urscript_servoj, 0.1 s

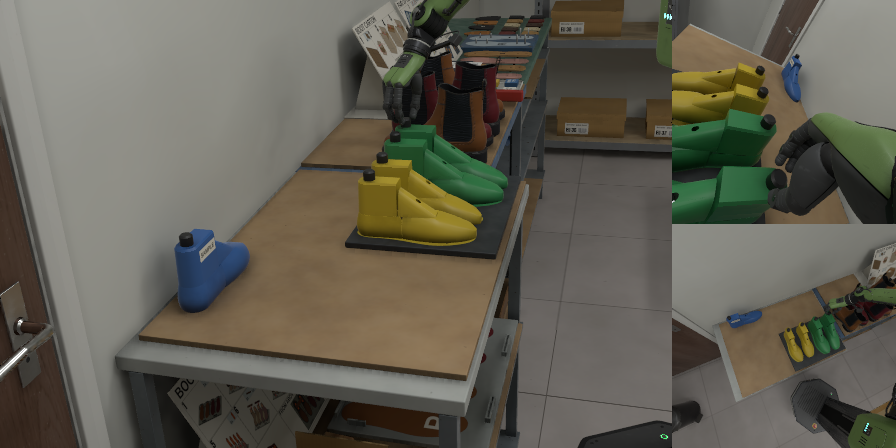R joints -51 105 75 34 85, 434 -528 179, 0 3 -100, 89 46 2, 29, tips 15 25 125, 24 69 126, 6 69 125, -10 40 66. Torso joints 834. Base. Camera 1020 1228 746, -21 -89 -41, -97 25 -7
servoj([-0.8864, 1.8395, 1.3062, 0.5872, 1.4775])
rq_move(177)
set_thumb([0.015, 0.025, 0.125])
set_index([0.024, 0.069, 0.126])
set_middle([0.006, 0.069, 0.125])
set_ring([-0.010, 0.040, 0.066])
set_torso([0.834])
set_base([0.000, 0.000, 0.0000])

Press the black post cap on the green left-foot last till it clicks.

servoj([-0.8867, 1.8374, 1.3104, 0.5829, 1.4753])
rq_move(176)
set_ring([-0.010, 0.041, 0.065])
set_torso([0.847])
set_base([0.000, 0.000, -0.0003])
